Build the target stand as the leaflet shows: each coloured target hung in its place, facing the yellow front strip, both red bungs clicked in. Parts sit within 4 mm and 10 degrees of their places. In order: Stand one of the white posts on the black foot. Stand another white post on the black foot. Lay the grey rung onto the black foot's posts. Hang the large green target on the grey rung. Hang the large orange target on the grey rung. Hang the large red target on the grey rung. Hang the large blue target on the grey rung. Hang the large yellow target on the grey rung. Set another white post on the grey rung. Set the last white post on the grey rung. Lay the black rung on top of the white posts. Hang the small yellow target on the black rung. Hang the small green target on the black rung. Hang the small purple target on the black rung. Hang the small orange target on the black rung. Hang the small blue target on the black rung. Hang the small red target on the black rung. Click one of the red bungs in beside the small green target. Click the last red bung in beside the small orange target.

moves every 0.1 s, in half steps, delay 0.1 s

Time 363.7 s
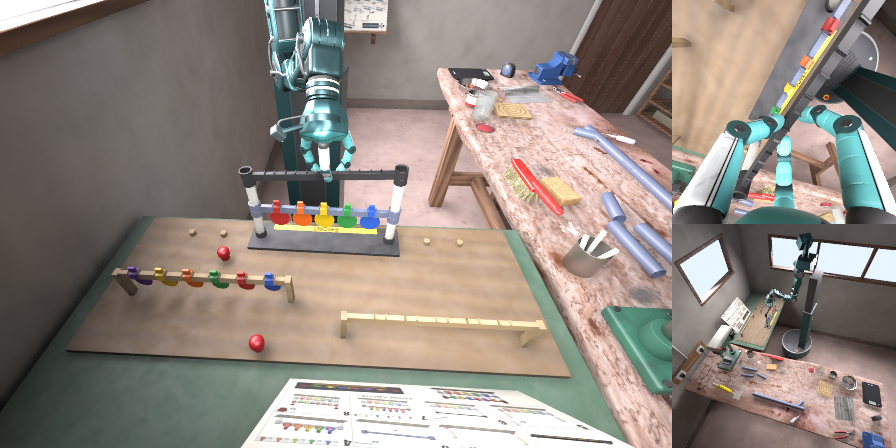C545 R499591385505600501505498600024t500492652i523513653m477513653e474563456

hold
R500500500498500500500
R500502500496500501500
R502504502495500503500
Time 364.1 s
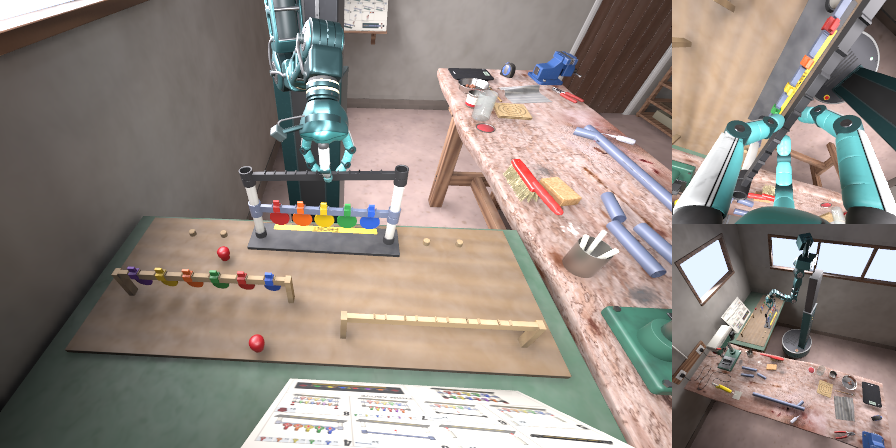C545 R499591385505600500505499600024t500492652i523513653m477513653e474563457

R502504502497500503500
R500504500
R500504500498500502500
hold
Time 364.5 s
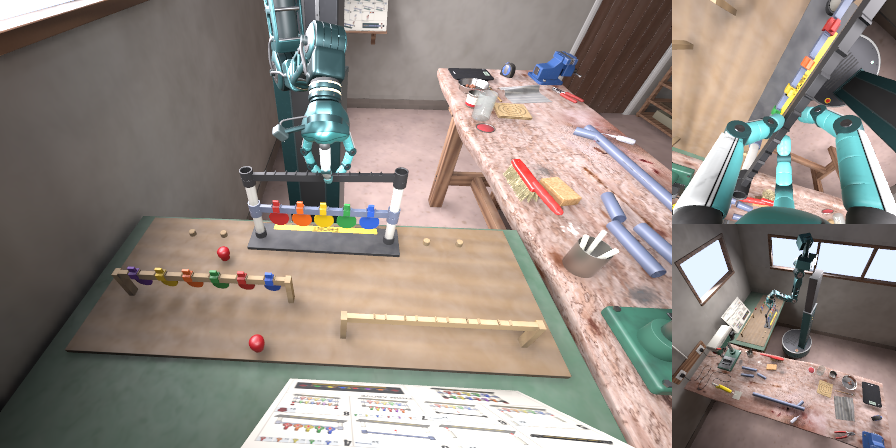C545 R499592385503600498505502600024t500492653i523513653m477513653e474563458

hold
hold
R500504500500500502500
R500508500
R500508500502500502500
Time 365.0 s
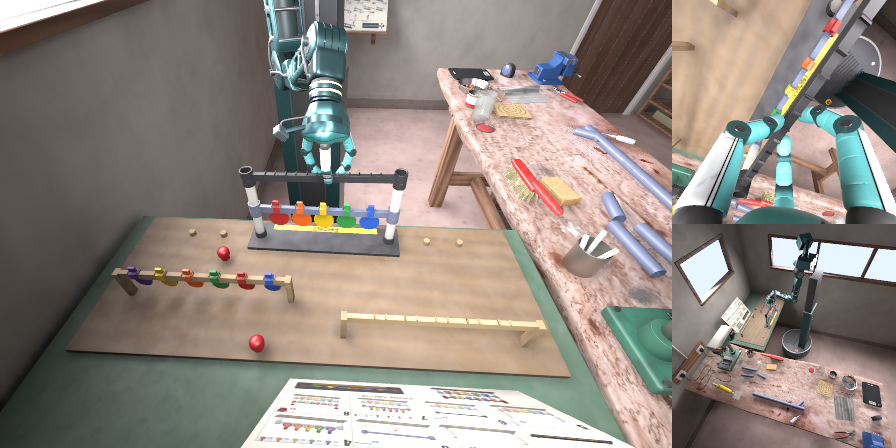C545 R499592385502600497505503600024t500492653i523513653m477513653e474563459

R498506500502500502500
R498506500
R500508502500500502500
R500508502
